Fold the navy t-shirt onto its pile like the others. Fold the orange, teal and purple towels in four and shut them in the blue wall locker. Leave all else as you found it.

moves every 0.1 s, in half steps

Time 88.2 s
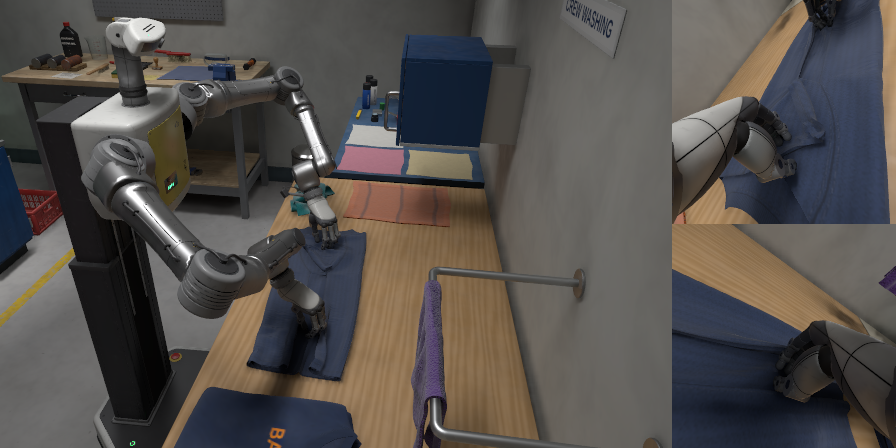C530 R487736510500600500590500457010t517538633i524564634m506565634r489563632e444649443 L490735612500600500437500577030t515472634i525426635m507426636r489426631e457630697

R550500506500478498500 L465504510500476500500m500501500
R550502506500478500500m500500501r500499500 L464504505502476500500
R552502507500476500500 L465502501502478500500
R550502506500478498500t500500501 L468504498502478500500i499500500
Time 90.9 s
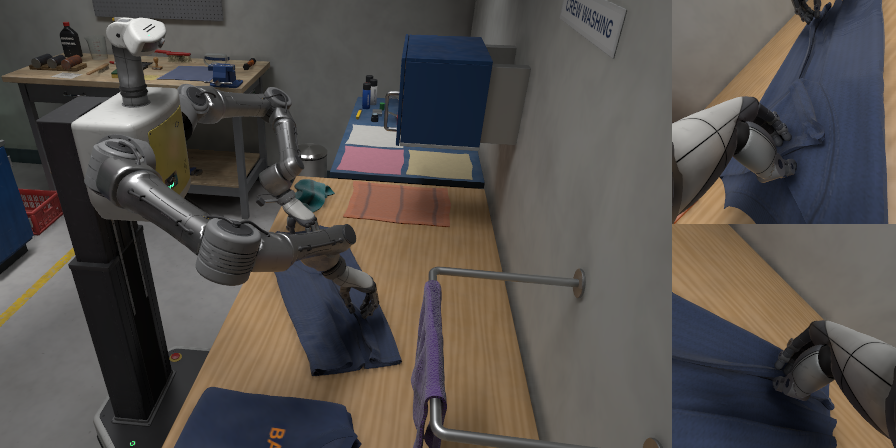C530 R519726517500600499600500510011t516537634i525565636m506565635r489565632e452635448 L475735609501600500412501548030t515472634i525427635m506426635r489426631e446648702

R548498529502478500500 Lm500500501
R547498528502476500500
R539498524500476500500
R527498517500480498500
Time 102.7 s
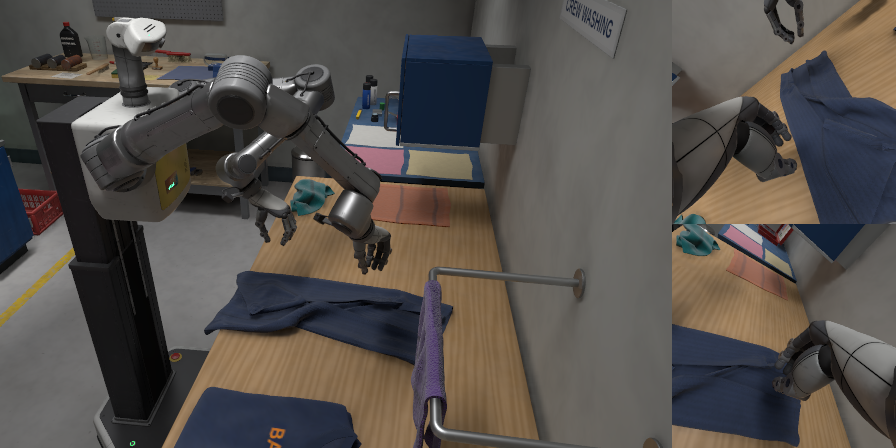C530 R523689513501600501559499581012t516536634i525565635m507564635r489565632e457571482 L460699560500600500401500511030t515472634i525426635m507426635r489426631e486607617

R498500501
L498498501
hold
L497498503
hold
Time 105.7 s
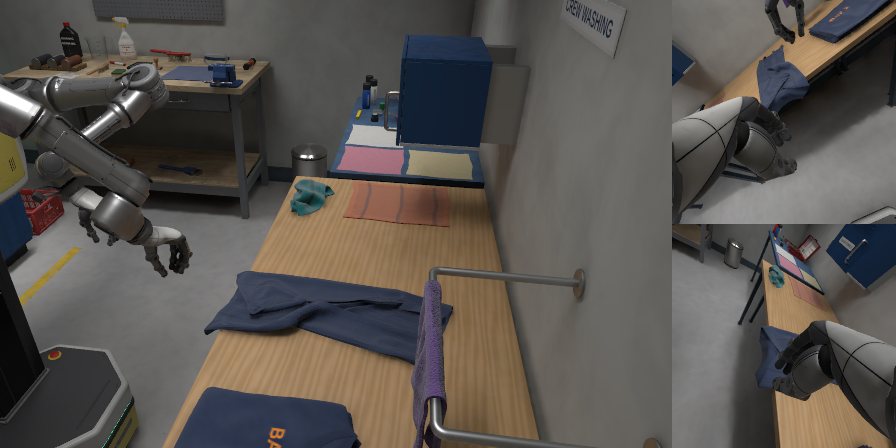C530 R398689509501600501561499579012t516536634i525565635m507564635r489565632e333572481 L338699558500600500401500514030t515472634i525426635m507426635r489426631e366607614

B473498499
B480498499
B489499500
hold
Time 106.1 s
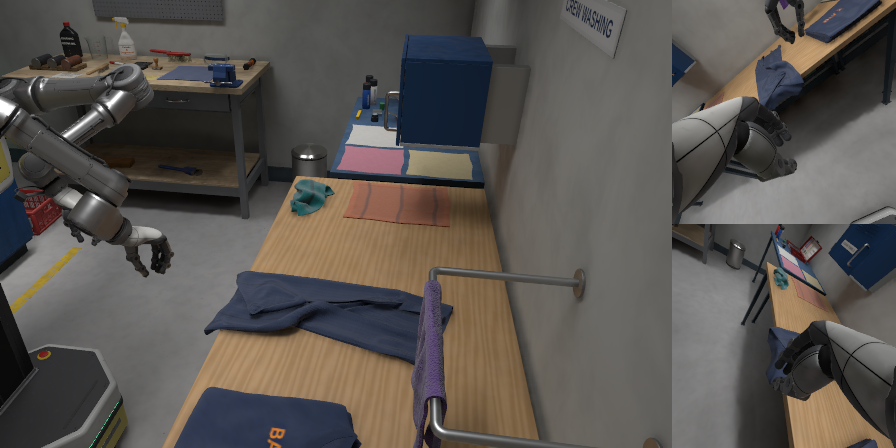C530 R389689509501600501562499579012t516536634i525565635m507564635r489565632e323572481 L328699558500600500401500514030t515472634i525426635m507426635r489426631e357607614

hold
hold
hold
hold
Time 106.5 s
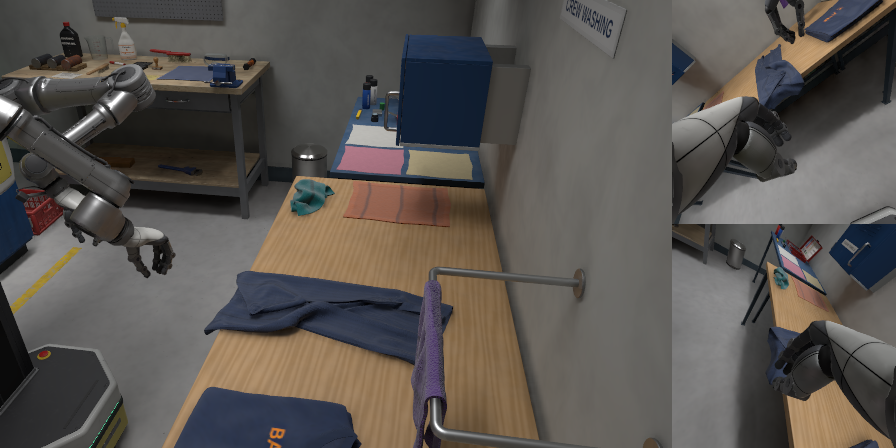C530 R390689509500600501562499579012t516536634i525565635m507564635r489565632e323572481 L329699558500600500401500514030t515472634i525426635m507426635r489426631e357607614

hold
hold
hold
hold
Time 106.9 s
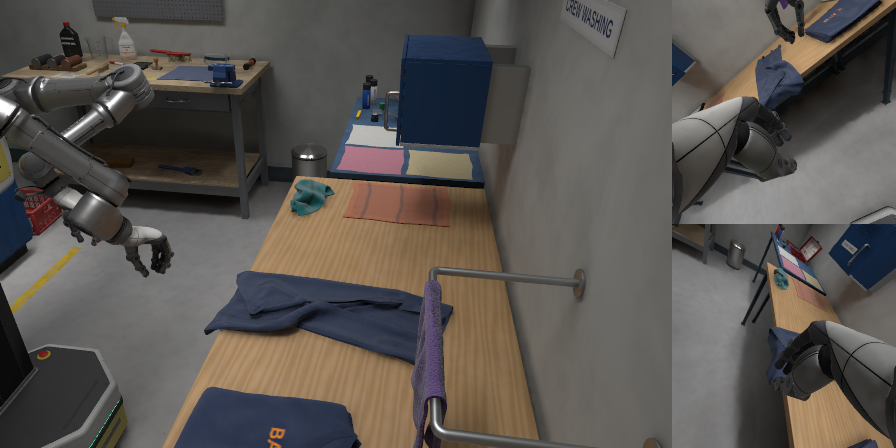C530 R390689509501600501562499579012t516536634i525565635m507564635r489565632e323572481 L329699558500600500401500514030t515472634i525426635m507426635r489426631e357607614

R498504501 L498504501
R498514501e503524503 L496516501e501518504
R498530501e503540503 L498532501e500534506
R498542501e505550503 L500544502e500544506
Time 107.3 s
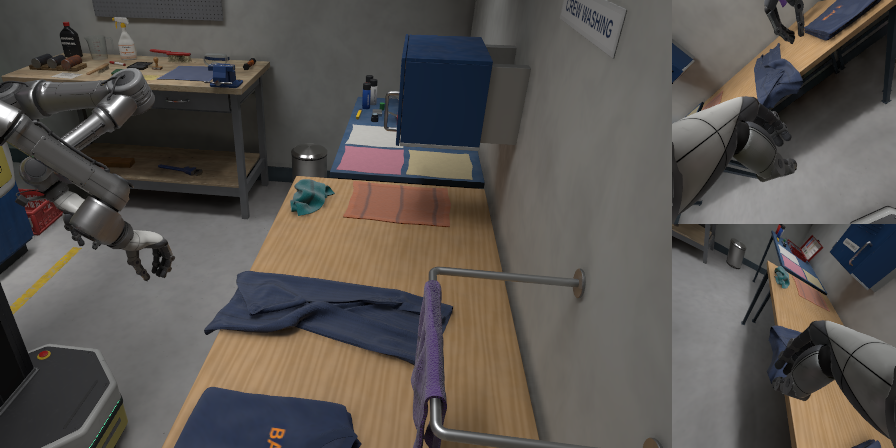C530 R389693509501600501562499579012t516536634i525565635m507564635r489565632e323576481 L328703558500600500401500514030t515472634i525426635m507426635r489426631e357611613

R500550502e508556500 L500552502e501550502
R498552501e508556500 L498552501e501552502
R498544501e506550501 L498542501e501546504
R498538501e503546503 L496538501e501540504
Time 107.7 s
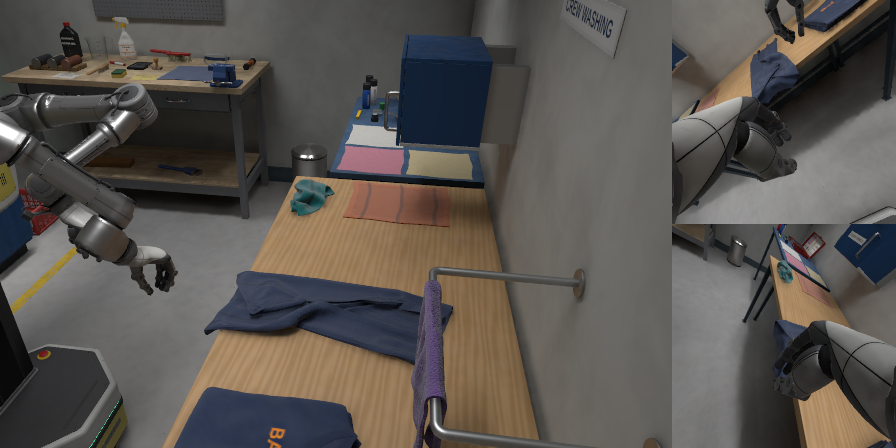C530 R390704509501600501562499579012t516536634i525565635m507564635r489565632e324586480 L329714558500600500401500514030t515472634i525426635m507426635r489426631e357622613

R498538501e503548503 L496540501e501542504
R498540501e503548503 L498540501e500544506
R498542501e503548503 L500542502e500544506
R498540501e503548503 L500542502e500542506
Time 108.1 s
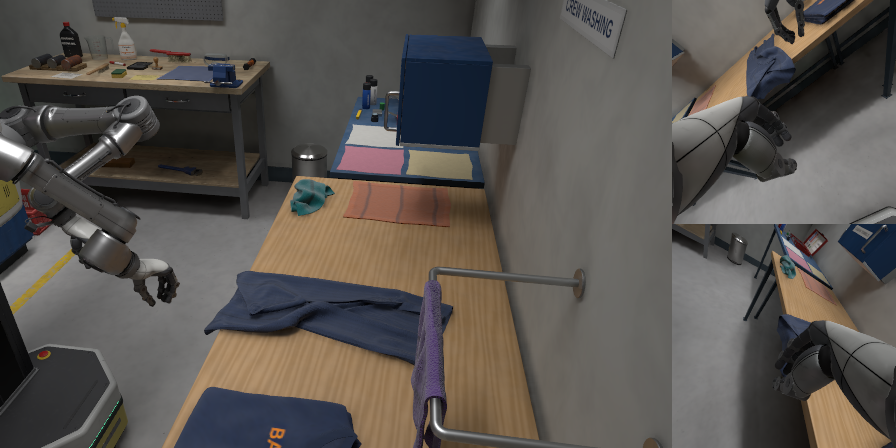C530 R390713509501600501562499579012t516536634i525565635m507564635r489565632e324595480 L329723558500600500401500514030t515472634i525426635m507426635r489426631e357631613

R498536501e503544505 L498536501e500538506
R498524501e500536506 L498526501e500530508
R498510501e501522504 L498512501
hold
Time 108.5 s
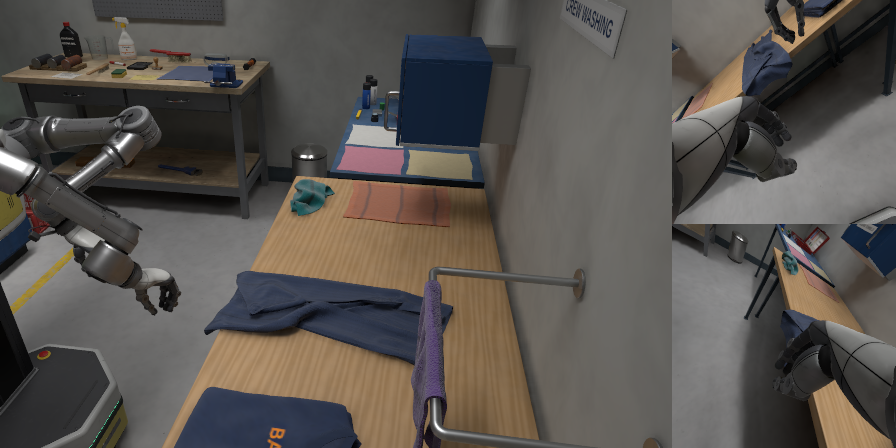C530 R389719509501600501562499579012t516536634i525565635m507564635r489565632e323601481 L329729558500600500401500514030t515472634i525426635m507426635r489426631e357637614

hold
hold
hold
hold
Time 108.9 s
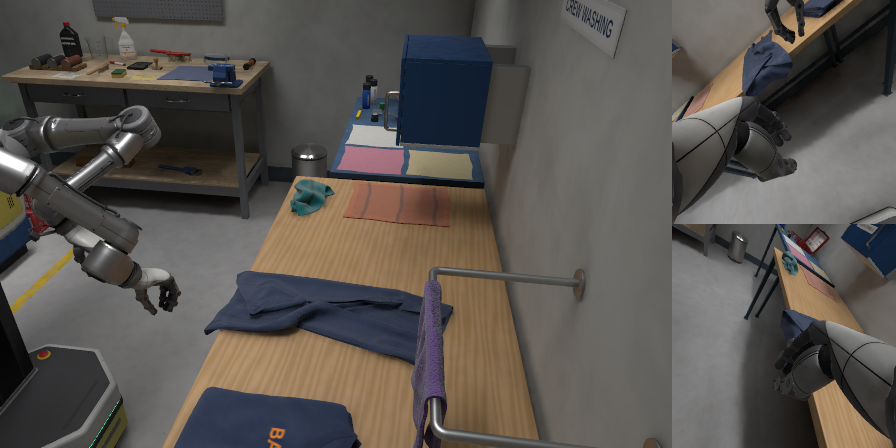C530 R389719509501600501562499579012t516536634i525565635m507564635r489565632e323601481 L329729558500600500401500514030t515472634i525426635m507426635r489426631e357637614

L496500501498498501500
L490506498494496507500
L483514494490490514500e503508511
L475520492484482523500e502512515
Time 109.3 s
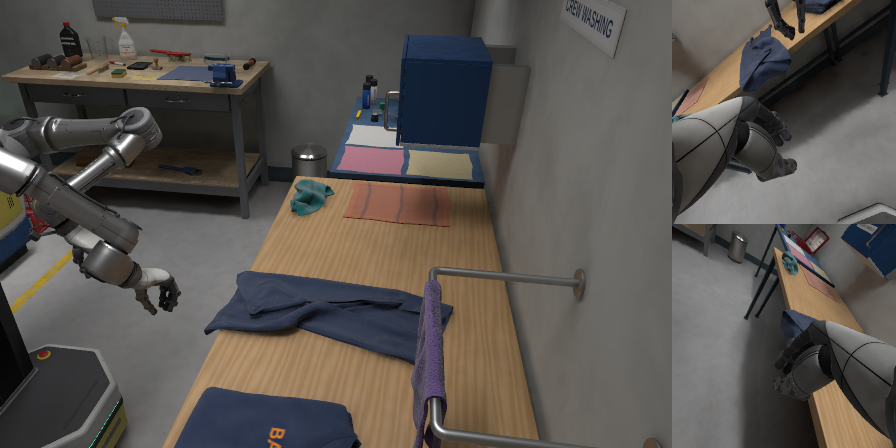C530 R389719509501600501562499579012t516536634i525565635m507564635r489565632e323601481 L327731557495600496401495511030t515472634i525426635m507426635r489426631e357639615

L465524485480472532500e506524524
L456528479473464541500e507534531
L449528473469456550500e506534534
L444524467467446558500e506538541
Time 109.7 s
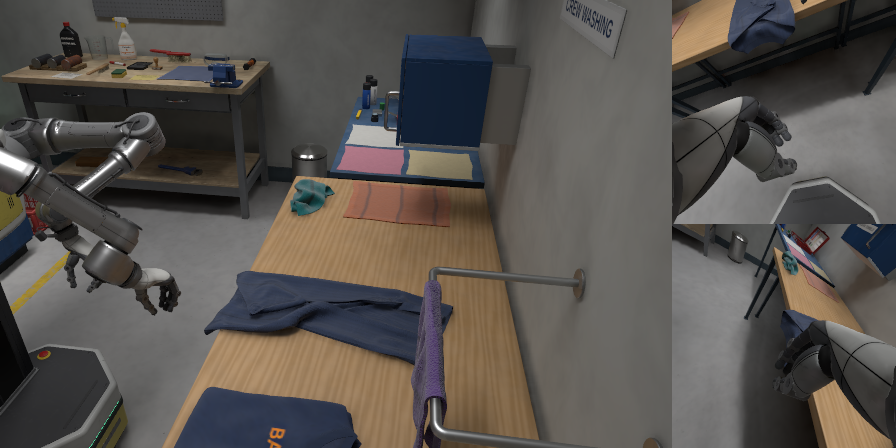C530 R389719509501600501562499579012t516536634i525565635m507564635r489565632e323601481 L317736552470592474406467489030t515472634i525426635m507426635r489426631e358645619

L442518461465436567500e504546549
L443510455465426576500e503550552
L451500449465416582500e499554551
L465488444467408591500e496560559
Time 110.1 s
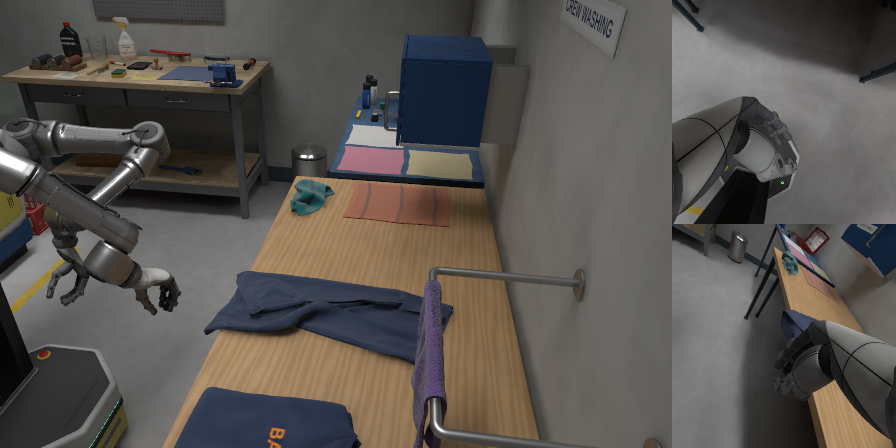C530 R389719509501600501562499579012t516536634i525565635m507564635r489565632e323601481 L305738540455558432452420463030t515472634i525426635m507426635r489426631e359655627

L482478442469402597500e493562562
L504472443472398604500e488566565
L526470447474398611500e484568564
L550468455475398617500e480566565
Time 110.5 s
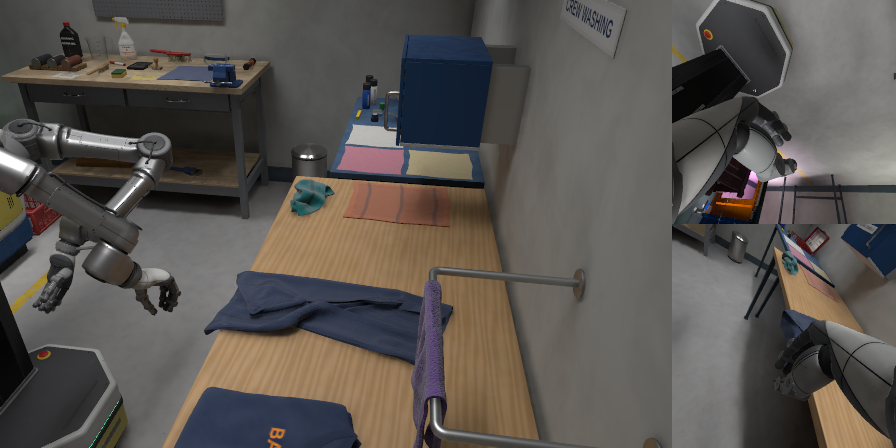C530 R389719509501600501562499579012t516536634i525565635m507564635r489565632e323601481 L307731526492519402546413480030t515472634i525426635m507426635r489426631e356669640

L574472469472398621500e476562564
L595478485469400622500e471562565
L609486503465404621500e466562560
L618496523458408617500e466556555
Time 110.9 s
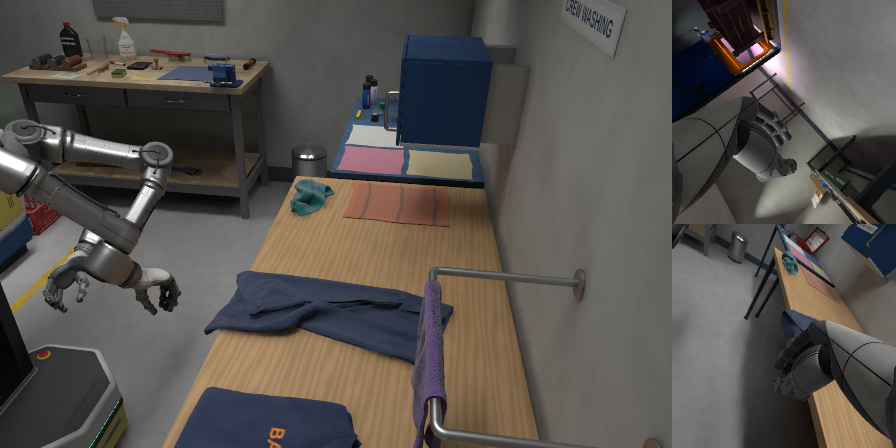C530 R389719509501600501562499579012t516536634i525565635m507564635r489565632e323601481 L329726522549519415587484546030t515472634i525426635m507426635r489426631e351682653

L623508543452412610500e464554555
L627518563447418598500e460554552
L624524581445422587500e459550549
L616530597442428576500e457546547
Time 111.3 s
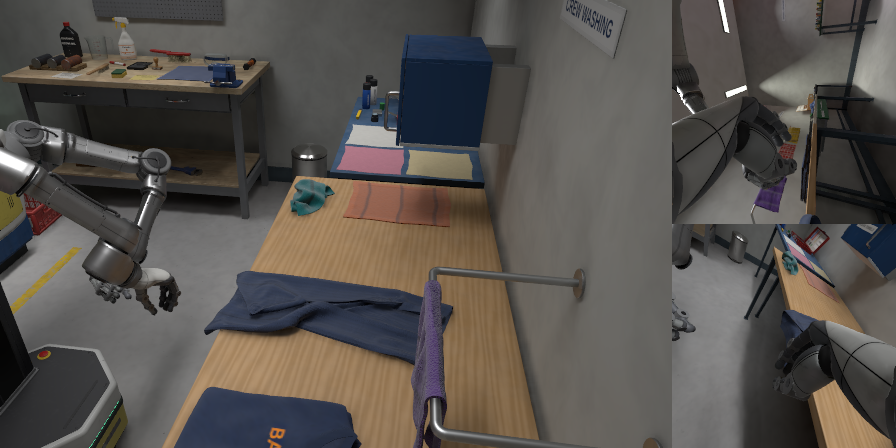C530 R389719509501600501562499579012t516536634i525565635m507564635r489565632e323601481 L357731536570541442529557576030t515472634i525426635m507426635r489426631e343692664

L603534608441432562500e459540541
L589536613444436550500e462536536
L573534613449442539500e466532531
L557532609454448528500e469528525
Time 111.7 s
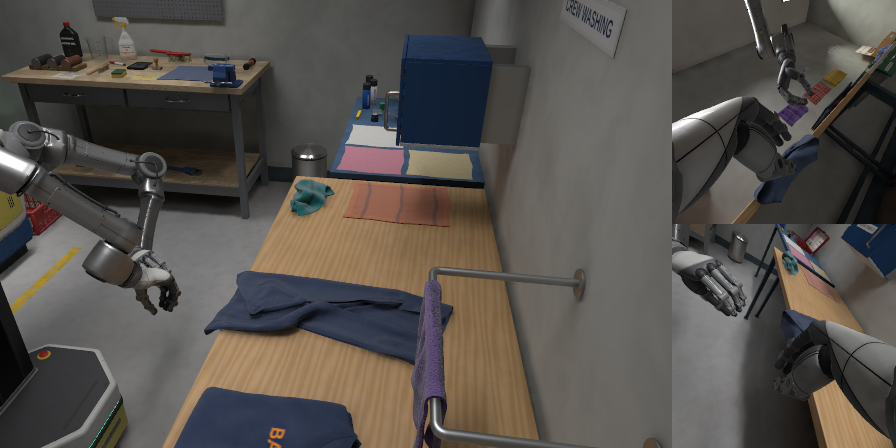C530 R389719509501600500562499579012t516536634i525565635m507564635r489565632e323602481 L377738560574550456470584546030t515472634i525426635m507426635r489426631e335698673

L543528599460454519500e472522520
L530522584468462513500e478518515
L520516567475472508500e483514512
L513512549484480504500e488512507
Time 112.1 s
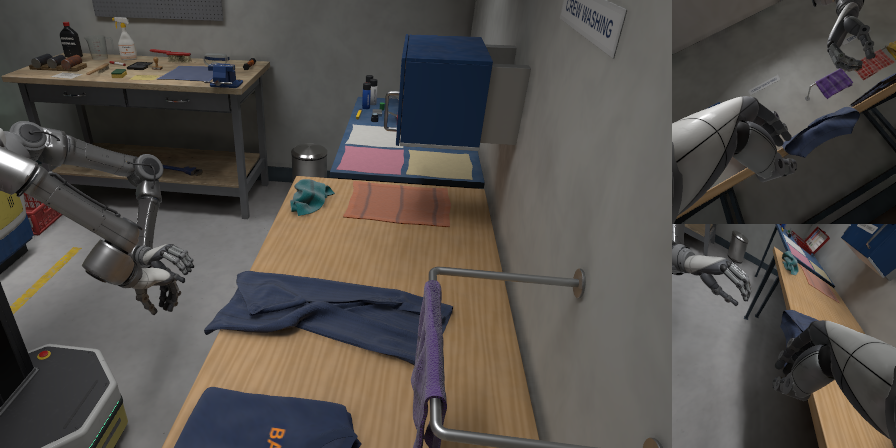C530 R389719509501600500562499579012t516536634i525565635m507564635r489565632e323601481 L385744578579549464452587514030t515472634i525426635m507426635r489426631e330702677

L506506526491488502500e493508502
L501500511
L498498501500498500500
L498498500
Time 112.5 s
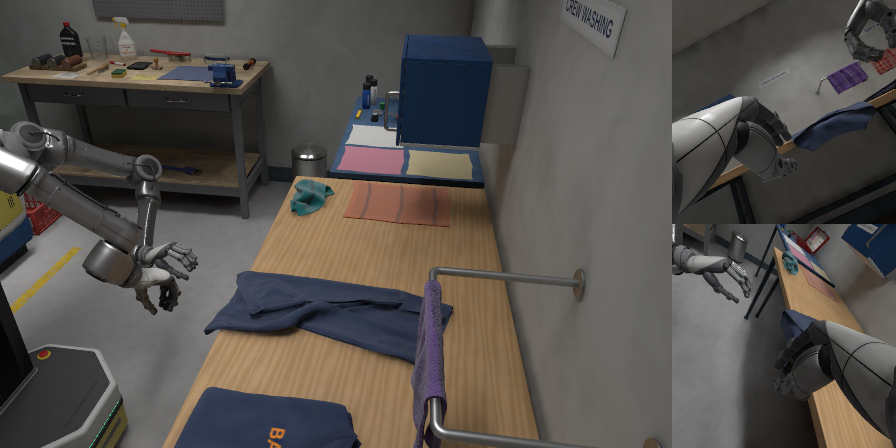C530 R389719509501600500562499579012t516536634i525565635m507564635r489565632e323601481 L386744582580549467450586508030t515472634i525426635m507426635r489426631e329702678

hold
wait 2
L499498498
hold
L499498498
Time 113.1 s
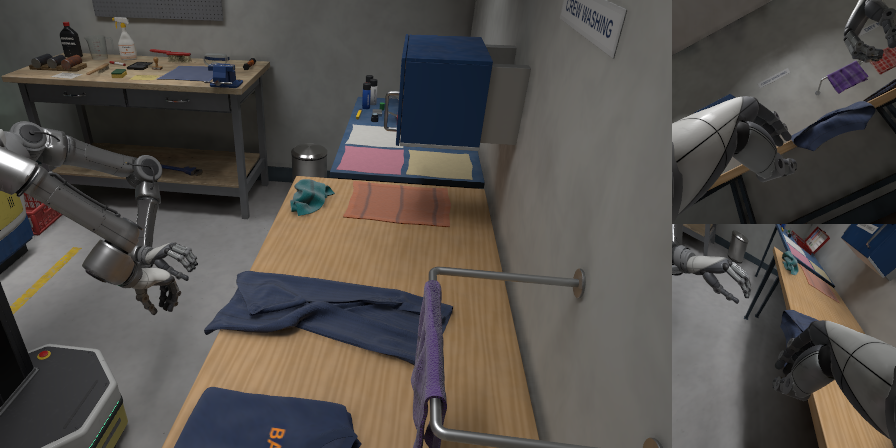C530 R389719509501600500562499579012t516536634i525565635m507564635r489565632e323601481 L386745582581549467450586508030t515472634i525426635m507426635r489426631e329703678

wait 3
R498500501
R495502505503504503500
R489508512508508508500
R481514518515514514500
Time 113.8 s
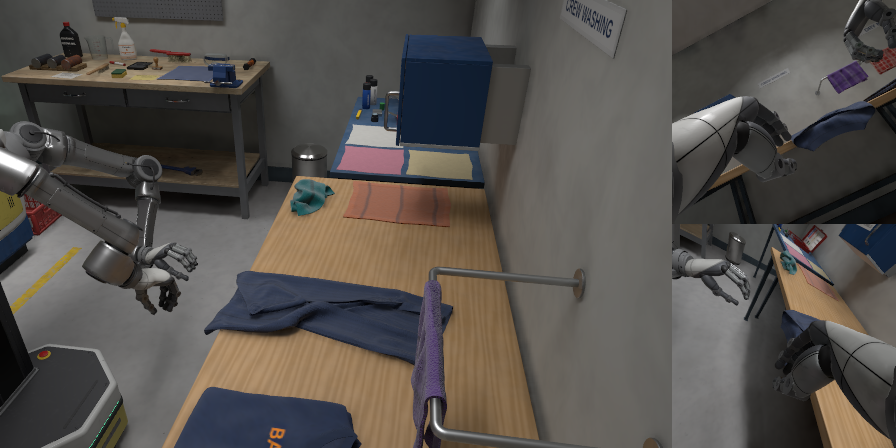C530 R388720511498600503564499577012t516536634i525565635m507564635r489565632e324602481 L386744582581549467450586508030t515472634i525426635m507426635r489426631e329703677

R472518528521522522500
R467522535528528530500e511534480
R462526544532532535500
R459526549539538543500
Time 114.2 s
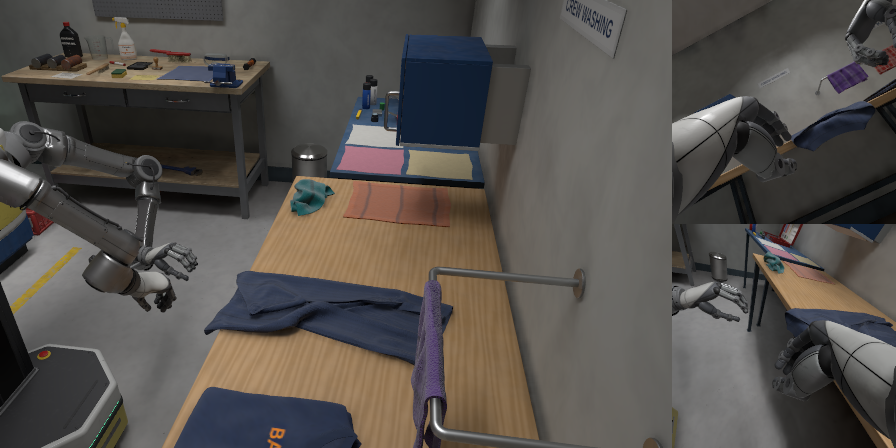C530 R381725519480595524578500563012t516536634i525565635m507564635r489565632e325608477 L386744582581549467450586508030t515472634i525426635m507426635r489426631e329703677

R455522557543544550500e513552472
R456516561547548557500e511558466 L498498500
R458512562550552564500e511564466
R460506560554554571500e508566467
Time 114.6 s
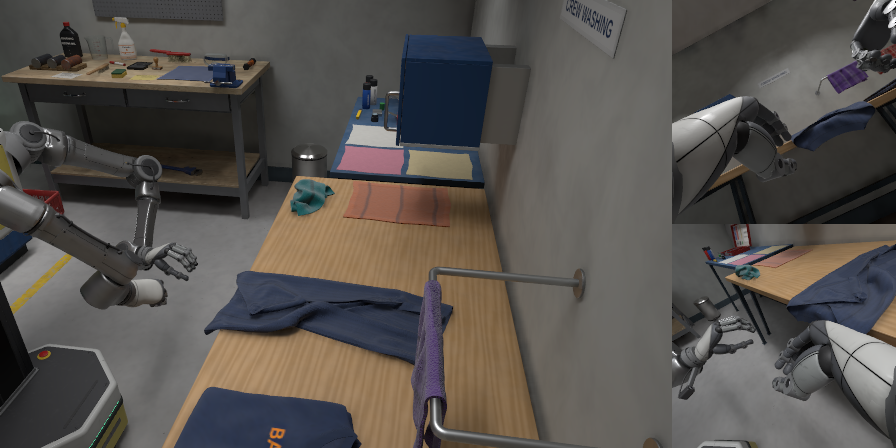C530 R372728534461567563591520535012t516536634i525565635m507564635r489565632e327619471 L386744582581549467450586508030t515472634i525426635m507426635r489426631e329703677

R465500557557556578500e505572464
R475492551559556585500e501578461
R482486545563556592500e498580460
R491486535566556599500e493580461
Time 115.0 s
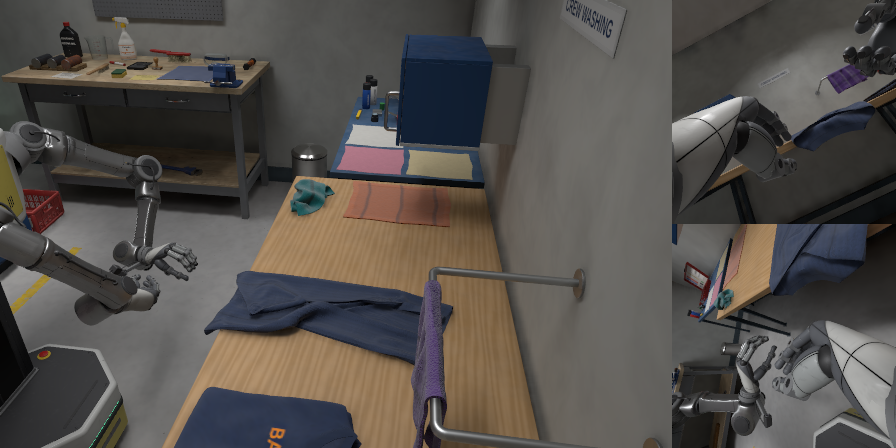C530 R367724547471508595575564518012t516536634i525565635m507564635r489565632e327634463 L386744582581549467450586508030t515472634i525426635m507426635r489426631e329703677

R499486520569554602500e487582460
R506488508573552605500e482584458
R512492495574548607500e478584457
R517500482578544606500e471584460
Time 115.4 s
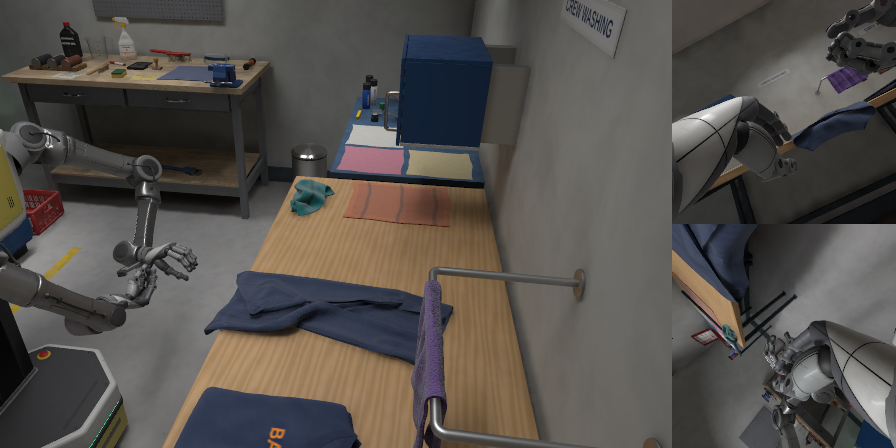C530 R371720549525455585522589541012t516536634i525565635m507564635r489565632e323651454 L386744582581549467450586508030t515472634i525426635m507426635r489426631e329703677

R517506471583540603500e467580461
R516514461586536602500e464576464
R514520454589532599500e461572467
R511522449591530591500e454572468
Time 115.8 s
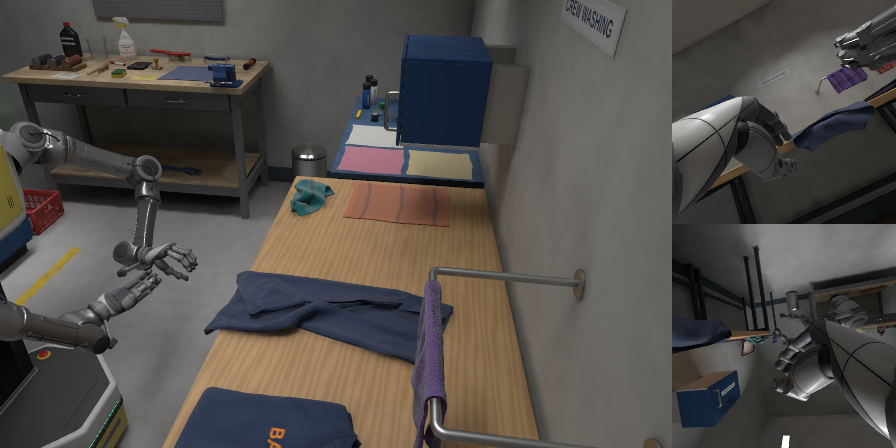C530 R377722539581456539484547587012t516536634i525565635m507564635r489565632e316667446 L386744582581549467450586508030t515472634i525426635m507426635r489426631e329703677

R507526446593526583500e452568469
R502530441594524577500e451564473
R499530440592524568500e451556475
R495530439590524560500e448554477
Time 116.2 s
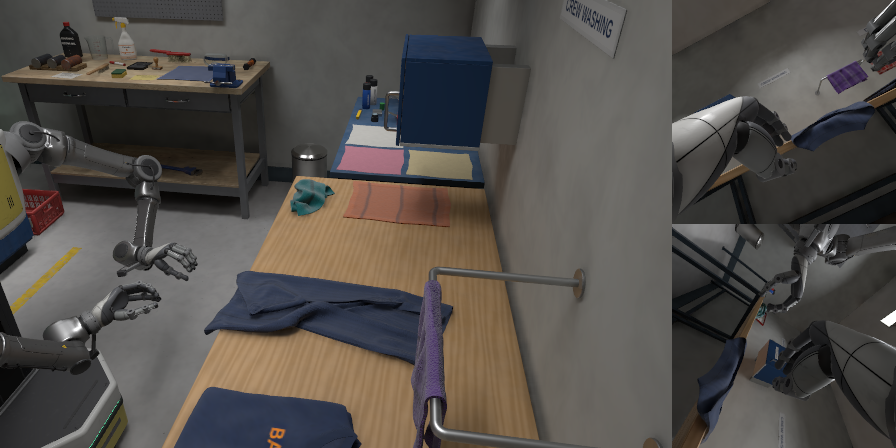C530 R379730525600498504496473596012t516536634i525565635m507564635r489565632e305679439 L386744582581549467450586508030t515472634i525426635m507426635r489426631e329703677

R492530440588522551500
R490528442584522544500
R488524441580522536500
R487520443575520529500
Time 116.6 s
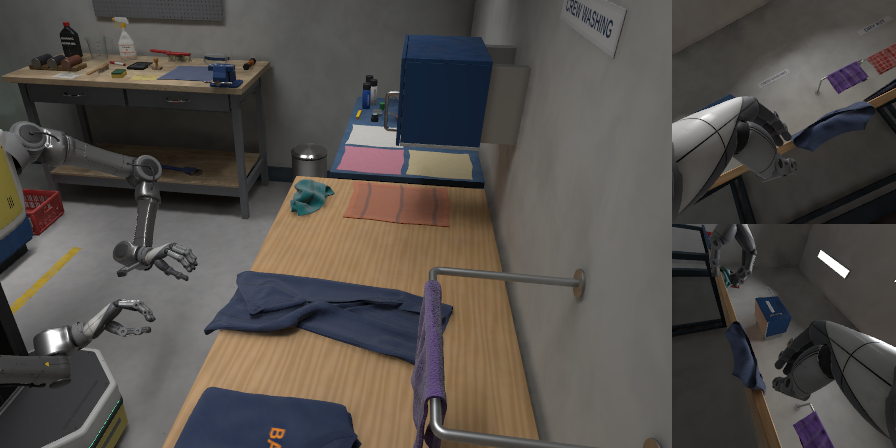C530 R378738512594533498527425560012t516536634i525565635m507564635r489565632e293688434 L386744582581549467450586508030t515472634i525426635m507426635r489426631e329703677

R486518449568520523500
R487516451559518519500
R488514456550516513500
R489512462543516509500e476516496
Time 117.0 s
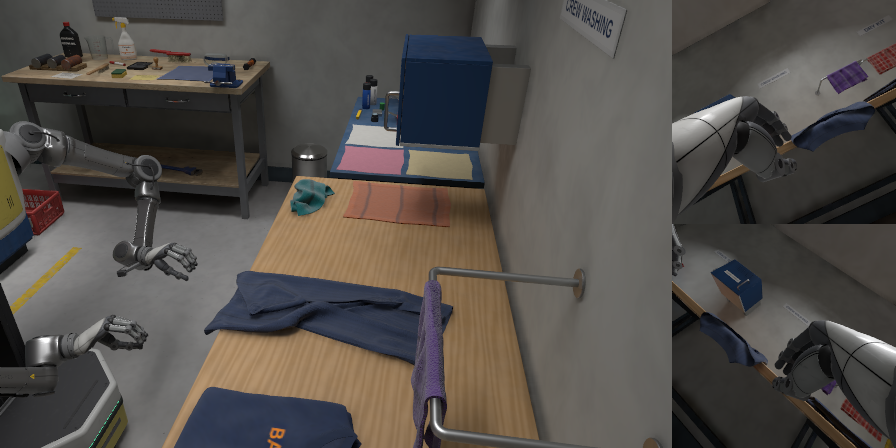C530 R375742501588546504545412517012t516536634i525565635m507564635r489565632e285693431 L386744582581549467450586508030t515472634i525426635m507426635r489426631e329703677

R489510468535514507500e482512498
R491506477528510505500e486510499
R492504484518508502500
R494500490510504502500
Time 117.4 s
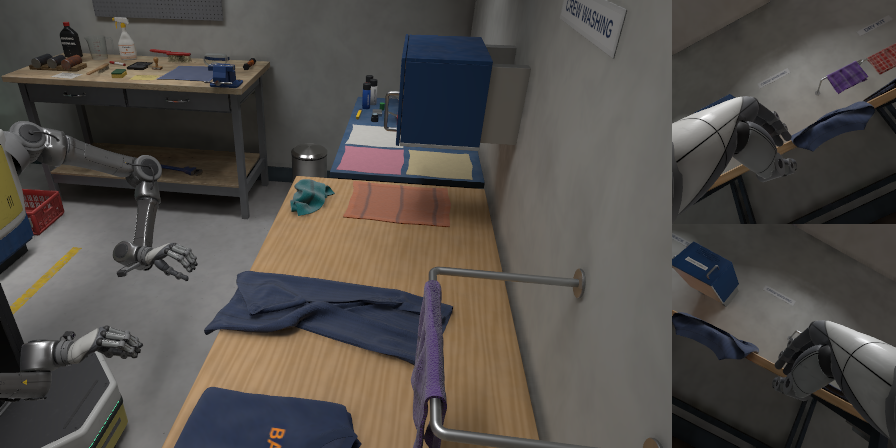C530 R373744496587549508549413494012t516536634i525565635m507564635r489565632e281695431 L386744582581549467450586508030t515472634i525426635m507426635r489426631e329703677

R497498497504502501500
hold
hold
R503498505499500498500t499496500i500503500m500504500r500504500 L500498500499500498500t500503500i500497500m500497500r500497500
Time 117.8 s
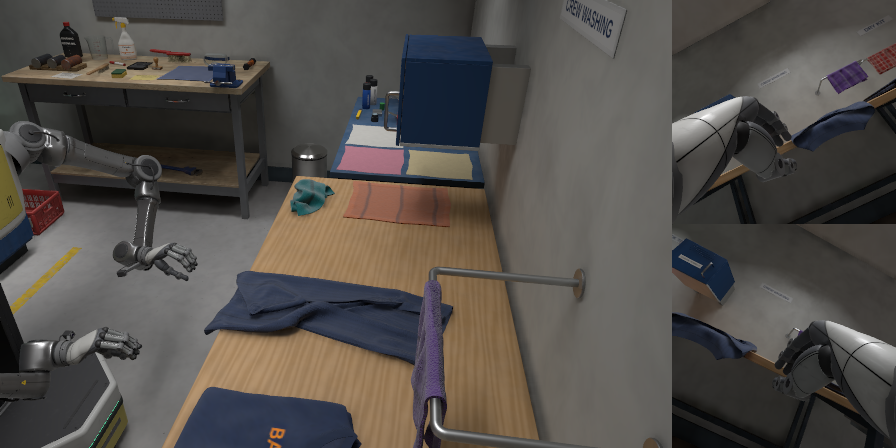C530 R373744495587549508550414492012t516536634i525565635m507564635r489565632e280695430 L386744582581549467450586508030t515472634i525426635m507426635r489426631e329703677

R505498512499500496500t499493500i500507500m500507500r500507500 L502498499499498496500t499506499i500494500m500494500r500494500
R510500519498502493500t498490500i500510500m500510500r500510500 L507500496500498494500t499509499i500491500m500491500r500491500
R514500526498504493500t498490500i500511500m500511500r500510500 L512500493500498492500t498511500i500490500m500490500r500490500
R519500530498504491500t498489500i500511500m500511500r500511500 L516500492500496490500t498511500i500489500m500489500r500489500
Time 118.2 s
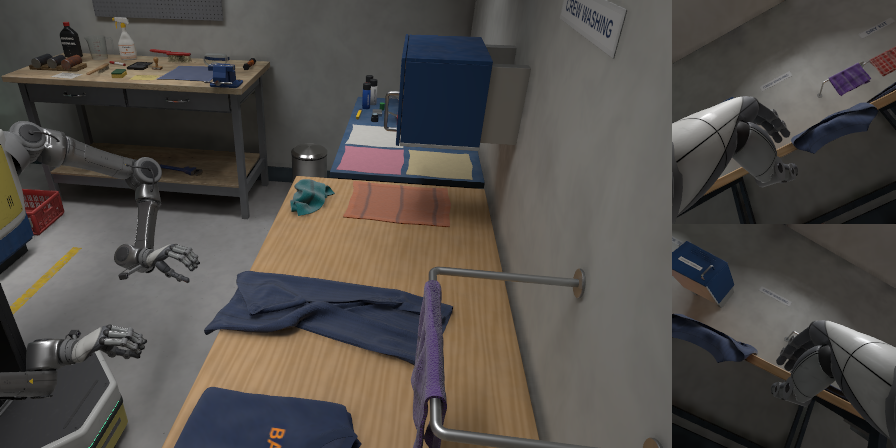C530 R375744499589546506546412493032t515527634i525575635m507575635r489576632e283699434 L388744581583545468454589507048t513481634i525417635m507417635r489416631e329704675

R522500534497504489500t498489500i500511500m500511500r500511500 L519498490499496489500t498511500i500489500m500489500r500489500
R524500535497504487500t498489500i500511500m500511500r500511500e532530537 L519498488499496487500t498511500i500489500m500489500r500489500
R525498533497504487500t498489500i500511500m500511500r500511500 L521500491499494487500t498511500i500489500m500489500r500489500
R525500531497504487500t498489500i500511500m500511500r500511500 L521500491499496487500t498510500i500490500m500490500r500490500
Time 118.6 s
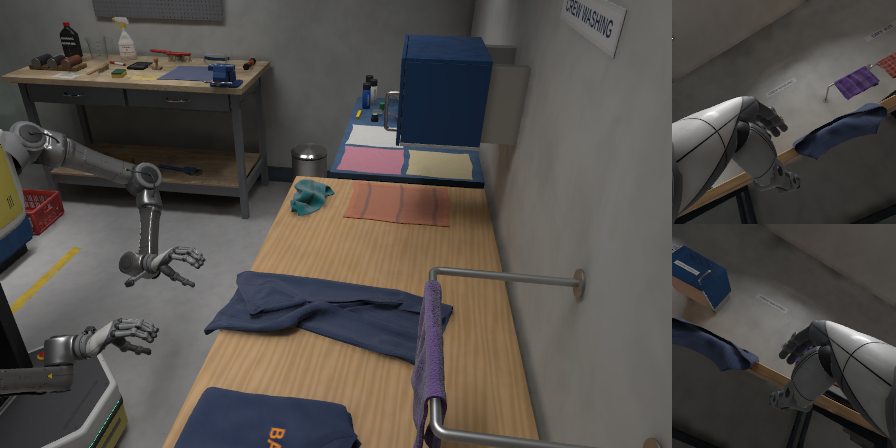C530 R381744505593538503538408493060t512513634i525589636m507589635r489590632e288705441 L393744578588538470462592505076t511495634i525403635m507403635r489402631e330708670

R525500531497504487500t498489499i500511500m500511500r500511500 L523500491499496487500
R526498529497504489500t498489499i500510500m500511500r500511500 L523498491499496487500e512508468
R527498525497504489500i500507500 L523500491499496487500
R527500523497504489500 L525500490499496487500
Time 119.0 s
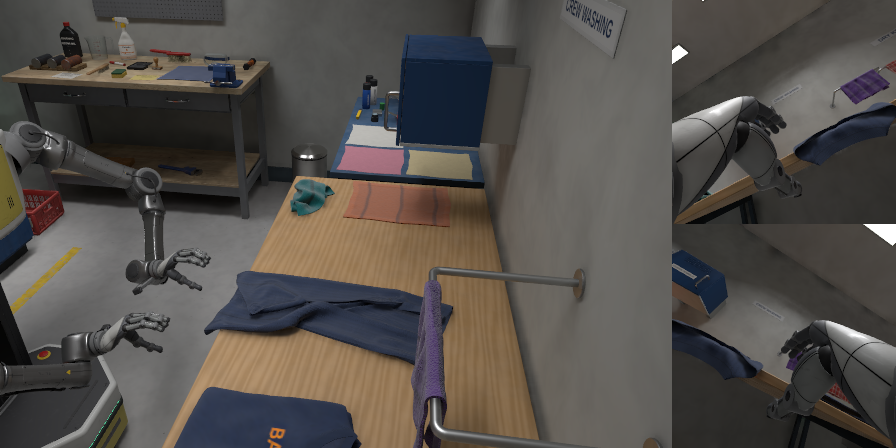C530 R387744511596529499529404495086t510500634i525602636m507602635r489603632e294711449 L398744576592529472471596503089t510501634i525397635m507397635r489396631e332710664

R527500523497504487500 L525500492501494488500
R528500521497504487500 L525498492501494488500
R526500519497504489500 L525498492499496487500
R527498517497506489500 L525498492499496487500
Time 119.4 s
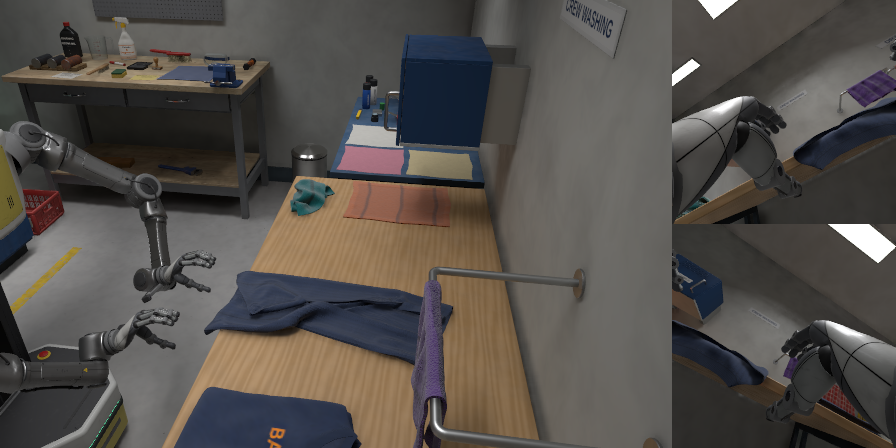C530 R394745515598520495520402496088t510499633i525603636m507603635r489604632e298715457 L404744575595520476480598502089t510501634i525397635m507397635r489396631e333712657

R529498516497506489500 L525500490499496487500
R530500514497504487500e528508544 L527500490499496487500
R529500509497504487500 L529498493499496489500
R527500507497504489500 L527498492499496489500
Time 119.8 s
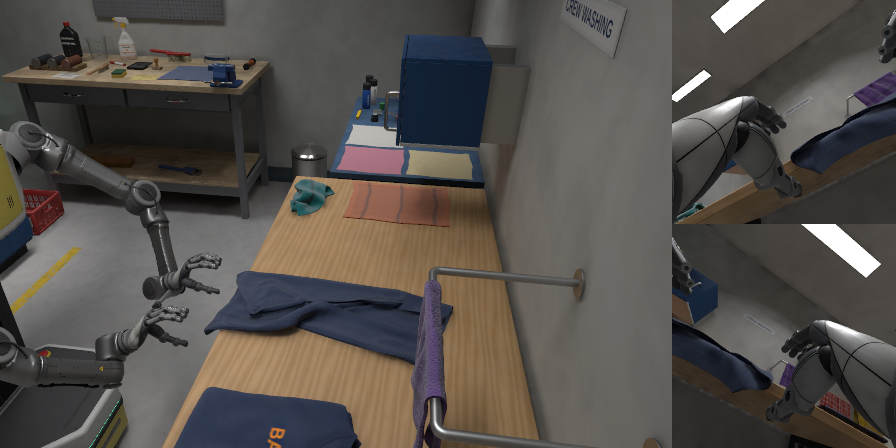C530 R400744518599510492510401498088t510499633i525603636m507603635r489604632e303718466 L411744573597511479489599501089t510501634i525397635m507397635r489396631e334715649

R527498507497504489500 L527498492499494487500
R530498505496504491500 L527498492500494490500
R531498501498504491500 L529498493500496492500
R529498499500504494500 L531498493500498494500
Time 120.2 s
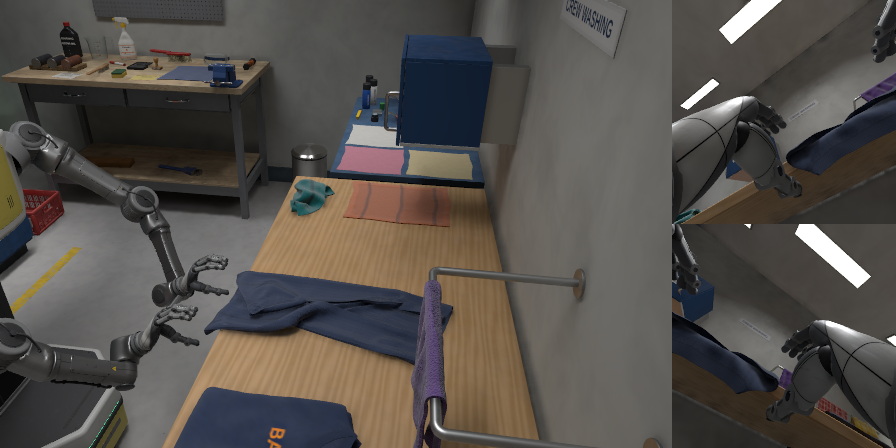C530 R407744519599502489502400500088t510499633i525603636m507603635r489604632e307719475 L417744571598503482497600500089t510501634i525397635m507397635r489396631e334717641

R529498499499504496500 L531498493500496494500
R531496500499504496500 L533496494499496496500
R531496500499502496500 L533496494499498496500
R529498499499502496500 L531496493499498496500
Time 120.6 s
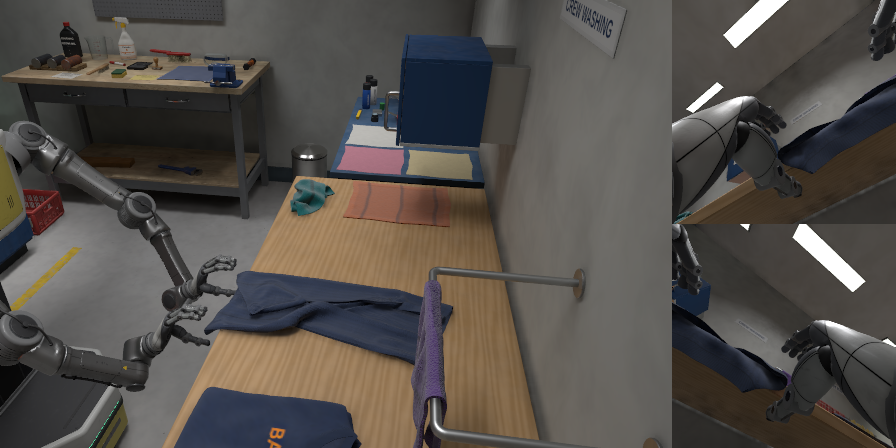C530 R414744518599498487498400501088t510499633i525603636m507603635r489604632e311720482 L425743570599498484502600499089t510501634i525397635m507397635r489396631e334718631

R525498498499502496500 L524496494
R517496498 L517496496500498498500
R510496500 L508496500500498498500
R502496500500502500500 L502496500
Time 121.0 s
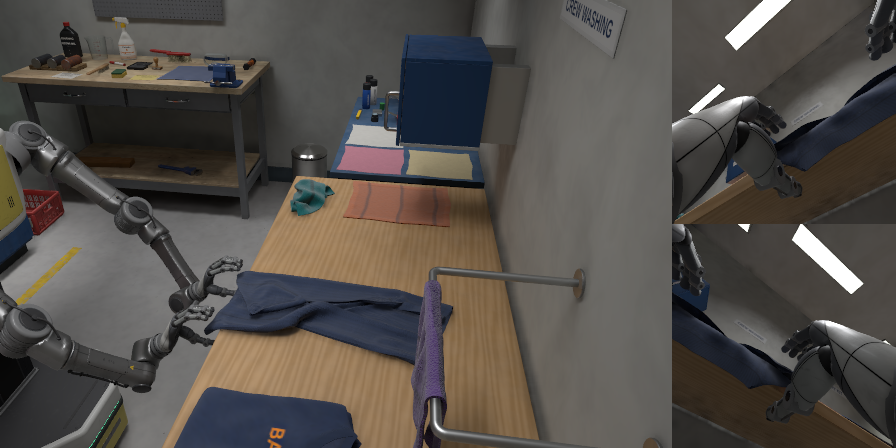C530 R419744518599496486496400501088t510499633i525603636m507603635r489604632e313720488 L429743569599496485504600500089t510501634i525397635m507397635r489396631e334718625

hold
R498498501
hold
L498498501
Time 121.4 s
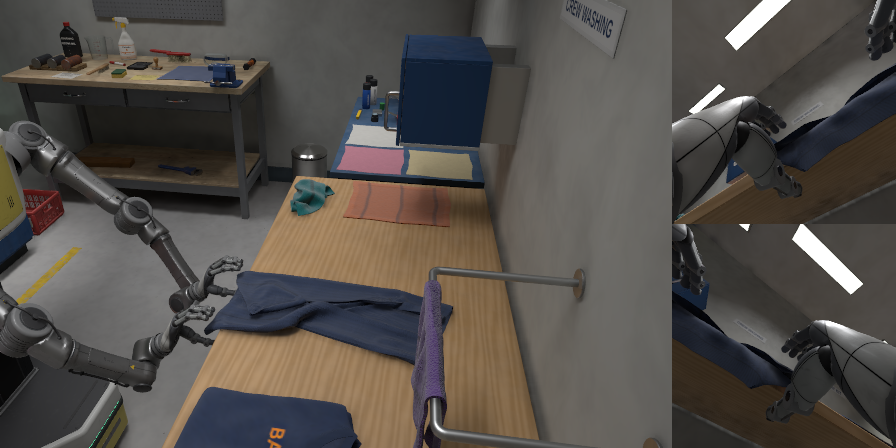C530 R419744518599496485496400501088t510499633i525603636m507603635r489604632e313720488 L430743569599496485504600500089t510501634i525397635m507397635r489396631e334718625

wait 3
R498496500
hold
hold
R496498499
hold
Rt501505500i500498500m500497500r500498500 Lt500497500i500504500m500504500r500504500
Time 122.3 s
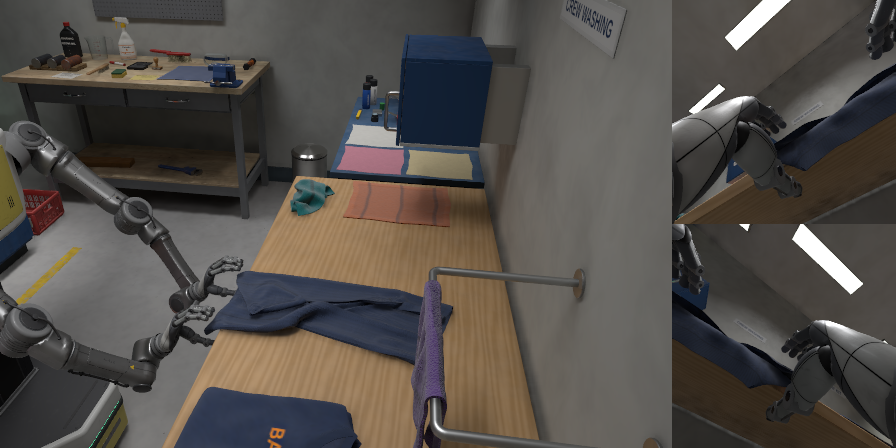C530 R419744518599496485496400501088t510499633i525603636m507603635r489604632e313720488 L429743569599496485504600500089t510501634i525397635m507397635r489396631e334718625

Rt501506501i500496500m500495500r500496500 Lt501496500i500506500m500505500r500505500
Rt501506501 Lt501496500m500505500r500505500
Rt501505500i500496500m500495500r500496500 Lt501496500i500506500m500505500r500505500
Ri500496500m500495500r500496500 L496496501t501496500i500506500m500505500r500505500
